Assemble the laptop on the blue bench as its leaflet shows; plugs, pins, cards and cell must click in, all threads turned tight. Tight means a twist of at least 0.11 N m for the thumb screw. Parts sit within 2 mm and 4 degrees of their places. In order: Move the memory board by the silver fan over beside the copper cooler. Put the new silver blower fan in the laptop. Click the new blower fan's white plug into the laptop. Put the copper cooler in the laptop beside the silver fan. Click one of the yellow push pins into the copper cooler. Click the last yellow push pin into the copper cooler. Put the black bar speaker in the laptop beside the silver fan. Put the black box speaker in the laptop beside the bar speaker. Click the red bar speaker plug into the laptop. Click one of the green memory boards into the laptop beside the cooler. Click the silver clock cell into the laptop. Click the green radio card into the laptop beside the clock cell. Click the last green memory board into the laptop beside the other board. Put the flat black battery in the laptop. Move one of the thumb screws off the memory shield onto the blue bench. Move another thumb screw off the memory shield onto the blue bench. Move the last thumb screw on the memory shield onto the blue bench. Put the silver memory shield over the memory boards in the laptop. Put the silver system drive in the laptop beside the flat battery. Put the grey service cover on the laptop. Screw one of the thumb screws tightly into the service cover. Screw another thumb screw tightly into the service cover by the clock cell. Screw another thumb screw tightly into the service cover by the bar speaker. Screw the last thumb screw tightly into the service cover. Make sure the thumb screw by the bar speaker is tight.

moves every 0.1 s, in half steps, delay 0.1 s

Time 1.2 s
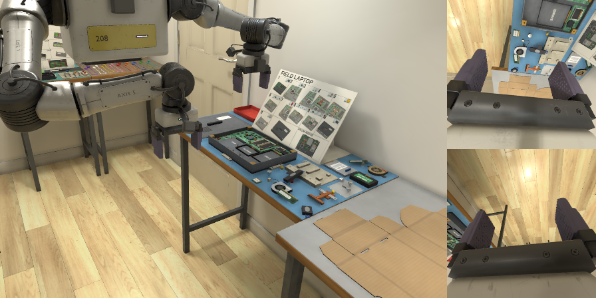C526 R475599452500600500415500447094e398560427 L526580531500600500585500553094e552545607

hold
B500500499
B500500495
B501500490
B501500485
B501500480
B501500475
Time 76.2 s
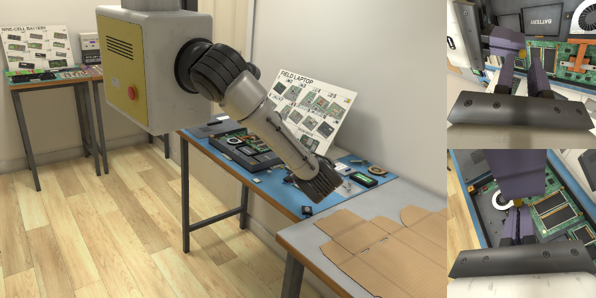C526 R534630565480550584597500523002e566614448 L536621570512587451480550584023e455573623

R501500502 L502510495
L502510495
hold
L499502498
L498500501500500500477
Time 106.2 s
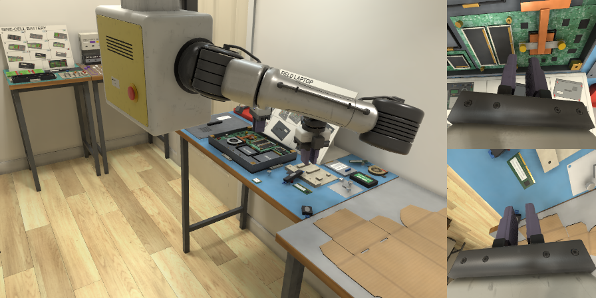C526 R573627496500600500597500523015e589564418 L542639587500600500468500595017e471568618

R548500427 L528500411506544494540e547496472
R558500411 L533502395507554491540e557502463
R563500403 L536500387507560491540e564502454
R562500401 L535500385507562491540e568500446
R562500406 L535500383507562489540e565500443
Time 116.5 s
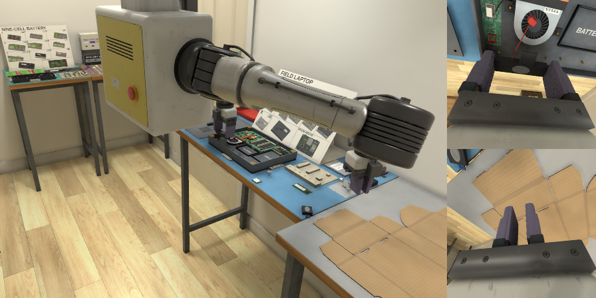C526 R599627456500600500597500523015e572553384 L506639576500600500555500416075e456552627

L489504498
L493504498
hold
hold
L505508496
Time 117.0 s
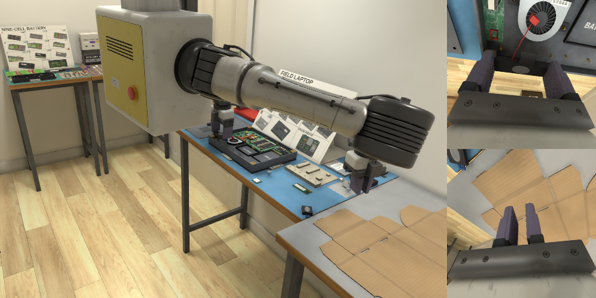C526 R599627456500600500597500523015e572553384 L504640576500600500555500416075e455553627

L510516492
L512522492
L509522495
L504516499
L500506500
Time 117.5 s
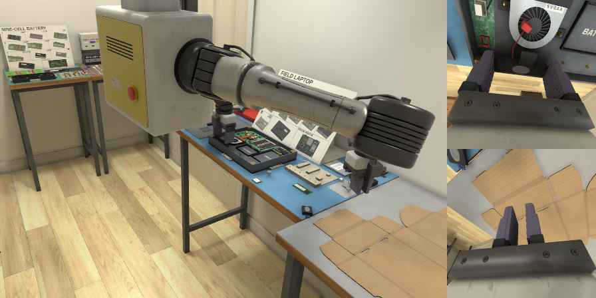C526 R599627456500600500597500523015e572553384 L506645574500600500555500416075e458556626

hold
hold
L500504500503500497500
L500510500504500494500
L500512500502502495500
L500512500501500497500
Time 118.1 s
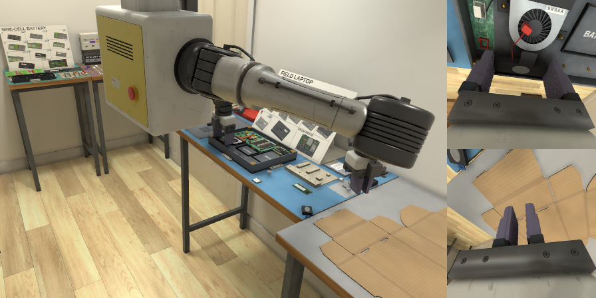C526 R599627456500600500597500523015e572553384 L506646574502600502555500416075e458558625

L500512500
L500510500
L500506500
hold
hold
L500504500500500500510
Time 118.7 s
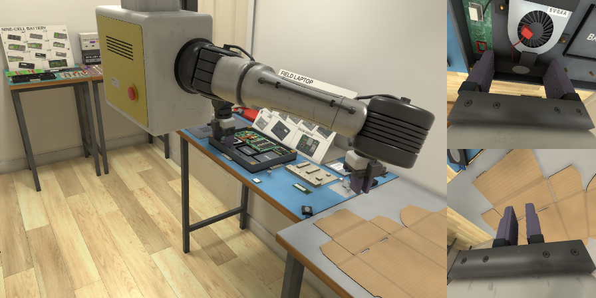C526 R599627456500600500597500523015e572553384 L506648574503600502555500416075e458559625

L500504500500500500504e506498498
hold
hold
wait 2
L500492500
L500474500
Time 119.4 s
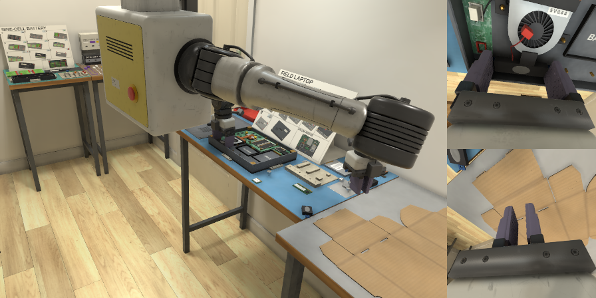C526 R599627456500600500597500523015e572553384 L506648574503600502555500416079e459559625

L500462500
L500460500
L500472500
L500486500
hold
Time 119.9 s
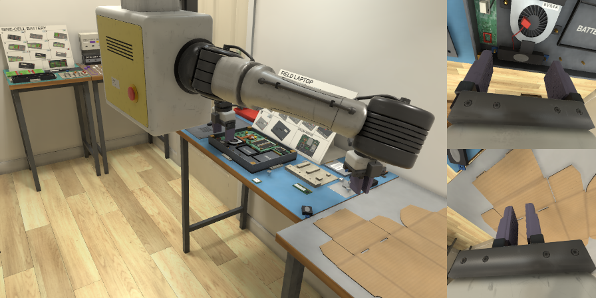C526 R599627456500600500597500523015e572553384 L506641574503600502555500416079e457554626

hold
hold
R489506506500484500529 L496478508500498500500
R476510511500464500500 L489458523500494500500
R462518518500448500500 L475458560500486500500
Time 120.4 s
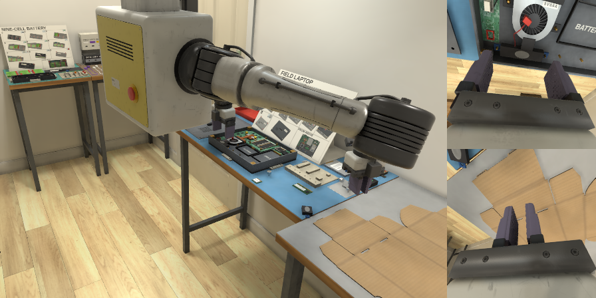C526 R598628457500600500595500531015e572554384 L506637575503600502556500417079e456552627

R455522522500438500500 L461474593498478501500
R449524524500430500500 L452482610499472503500
R447524525500426500500 L452486615499470503500e383494512
R451522524500426500500 L452486615498472501500e389500504
R450524522500428500500 L450488616498472501500
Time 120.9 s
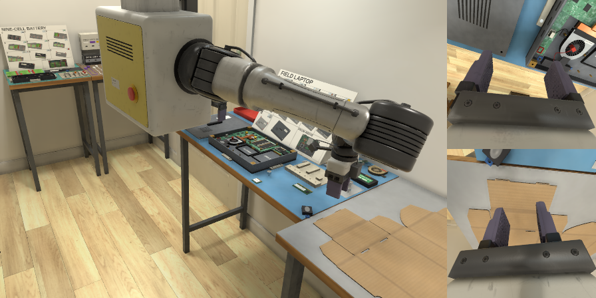C526 R585634463500600500560500580044e574557387 L495631601501600501573500432079e431547631

R453532523500434500500 L452486610499472503500
R460540519500442500500 L458488602499474503500
R475544513500462500500e515514524 L468490582500478500500
R487544507500480500500e512514521 L477494559500484500500
R496526501 L488496532
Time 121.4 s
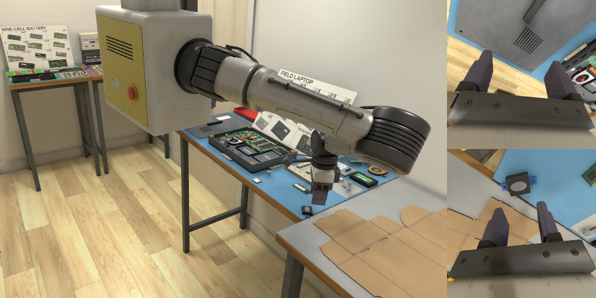C526 R575644468500600500514500599044e578561393 L483627627500600500587499450079e410546629

R497510499
hold
hold
hold
hold
R502516499
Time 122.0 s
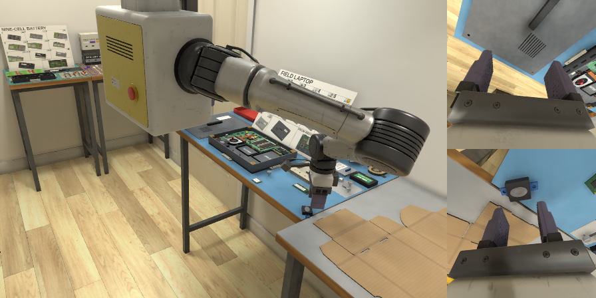C526 R575646468500600500513500599044e578563395 L483627630500600500587500451079e408546629

R502530499
R500530500
R498520501
R500516500
R500514500
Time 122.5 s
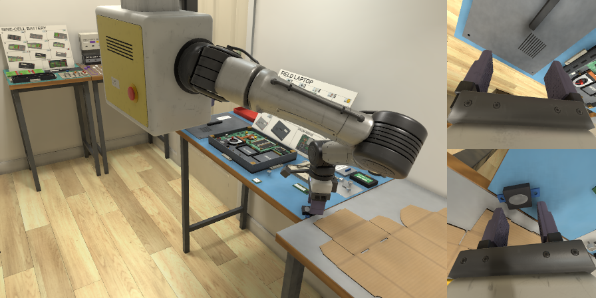C526 R575651467500600500513500599044e579565397 L483627630500600500587500451079e408546629

R500508500
hold
hold
R500500500500500500495
hold
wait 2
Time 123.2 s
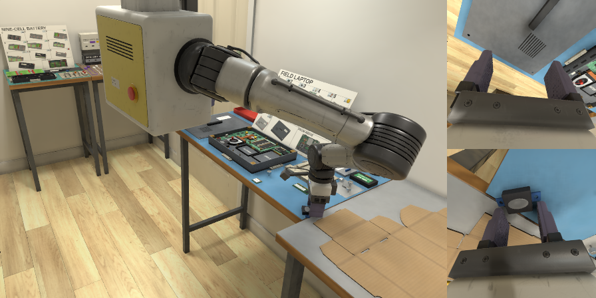C526 R575653467500600500513500599044e579566397 L483627630500600500587500451079e408546629

R500500500500500500495
hold
R500500500500500500495
hold
R500500500500500500495
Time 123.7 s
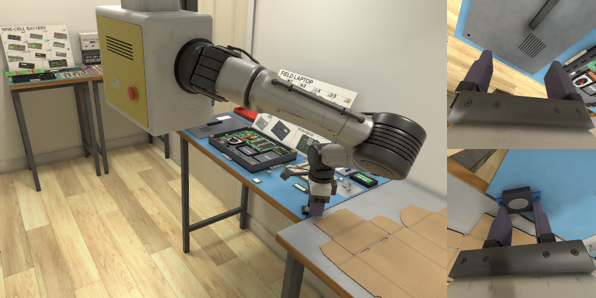C526 R575653467500600500513500599033e579566397 L483627630500600500587500451079e408546629

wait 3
R499474503
R495446510500498500500
R481432536500492500500
R462438567501486502500 L500500500
R448462593501480502500
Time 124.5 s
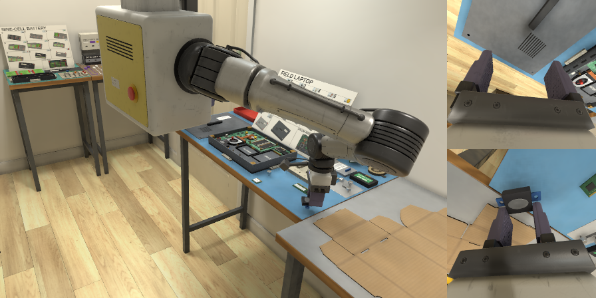C526 R573644470500600500511500599033e579563397 L483627629500600500587500451079e408546629

R440486606500476500500e545528614
R438498611500474500500
R439500609500474500500
R439500609500476500500
R437500610500476500500
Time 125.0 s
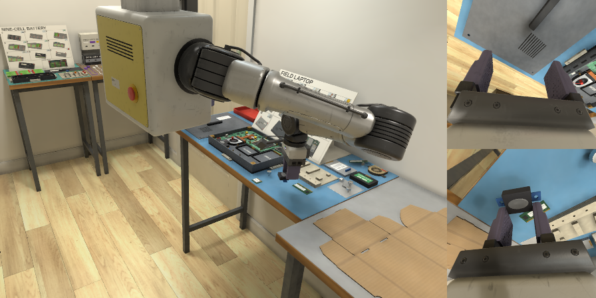C526 R558639498500600500489500599033e589571426 L483627630500600500587500451079e408546629

R437500610501476502500
R437500610501474502500
R439500609502474499500
R439500609502476499500e472506629
R437500610500476500500e462504626
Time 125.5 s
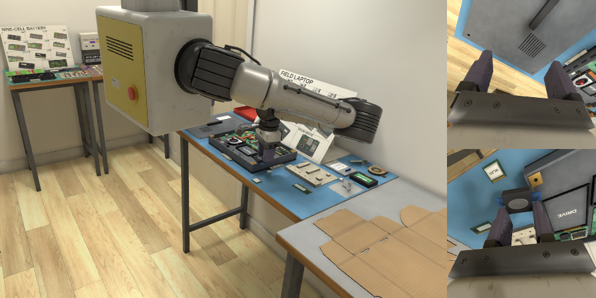C526 R541639527500600500466500594033e588578461 L483627630500600500587500451079e408546629

R438500607500476500500
R442504599502476499500
R451510588502480499500
R468526558502486499500
R484538527
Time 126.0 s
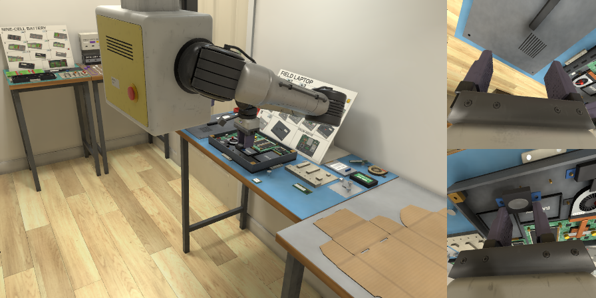C526 R526640554500600500447501585033e575579491 L482627630500600500587500451079e408546629

R498530505501498502500
R502512499
hold
hold
R499506498
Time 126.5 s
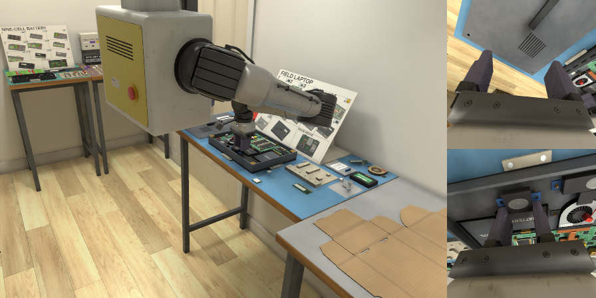C526 R524646558500600500445500583033e572582494 L483627630500600500587500451079e408546629

R501512497
R502512499
R500510500
R500510500
R500510500
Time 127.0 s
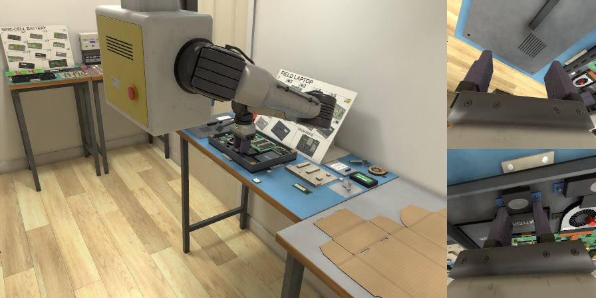C526 R524648557500600500445500583033e572584494 L483627630500600500587500451079e408546629

R500506500
R500504500
hold
hold
R500504500500500500510
R500504500500500500508
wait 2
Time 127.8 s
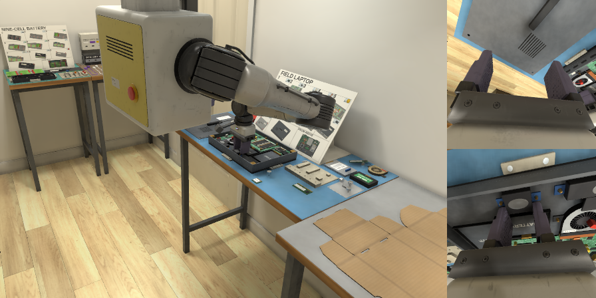C526 R524649558499600500445500583034e571584494 L483627630500600500587500451079e408546629

hold
hold
R498492501
R500474500
R501462502
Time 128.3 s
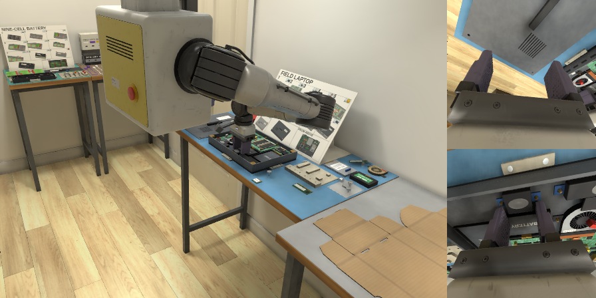C526 R524648557500600500445500583041e571584494 L483627630500600500587500451079e408546629

R503460501
R500470500
hold
hold
hold
